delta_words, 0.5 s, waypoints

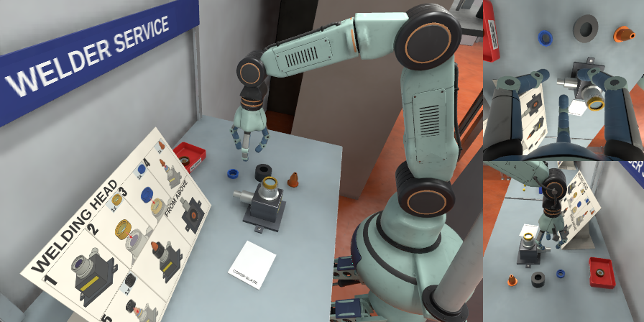R 47 502 662, 0 100 0, 76 0 -65, 52, tips 0 -34 146, 29 17 146, -29 17 147. Base. Camera 667, 4 64 77, 100 -6 0

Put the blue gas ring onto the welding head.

R left 38 down 85 away 56 tipaway 1 cw 5 close 1i500500500m500500500 B500500500
